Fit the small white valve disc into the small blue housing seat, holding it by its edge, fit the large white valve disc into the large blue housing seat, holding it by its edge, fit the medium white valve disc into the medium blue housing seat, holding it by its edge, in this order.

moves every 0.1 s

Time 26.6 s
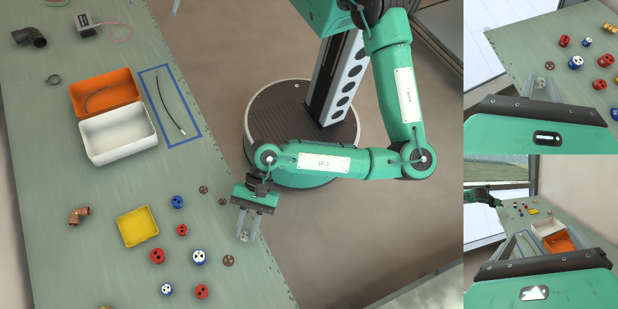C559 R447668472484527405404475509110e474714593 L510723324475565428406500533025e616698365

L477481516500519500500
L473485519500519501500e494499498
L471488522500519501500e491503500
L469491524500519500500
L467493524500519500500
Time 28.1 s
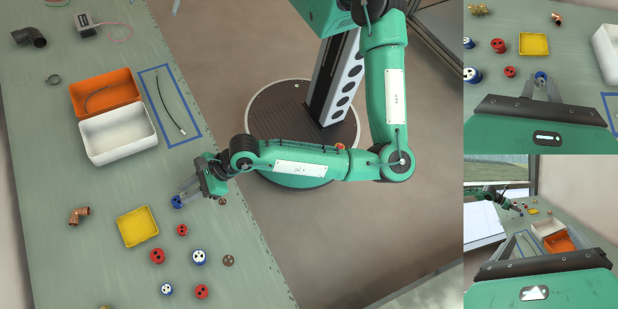C559 R447668472484527405404475509110e474714593 L470720352427565479473500596025e602698364

L499505502
L499503502
hold
hold
hold
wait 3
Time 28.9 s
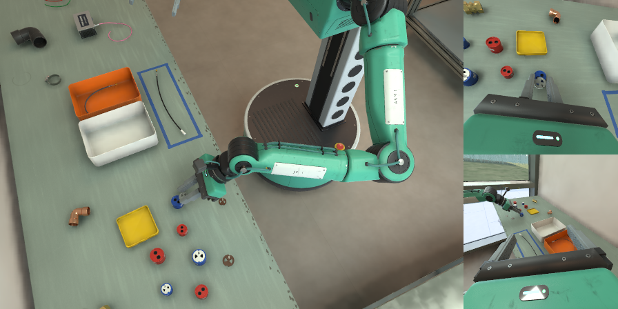C559 R447668472484527405404475509110e474714593 L469723352426565482476500597025e602699364

L495500499
L490502497
L489503498
L492503499
L496501500
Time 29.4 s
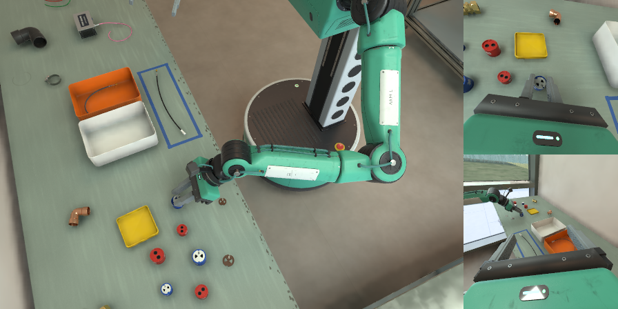C559 R447668472484527405404475509110e474714593 L465724351426565482476500597025e598700365

L499500500
hold
hold
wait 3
L500499502
L500500502
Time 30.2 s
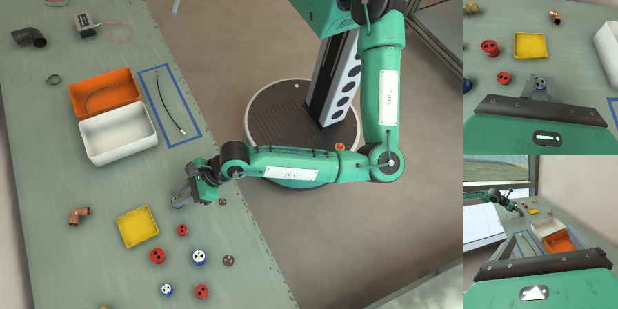C559 R447668472484527405404475509110e474714593 L464725351426565482476500597025e597701365

L500501501
L501501501
L501500501
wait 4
L500499501500500500511
hold
hold
hold
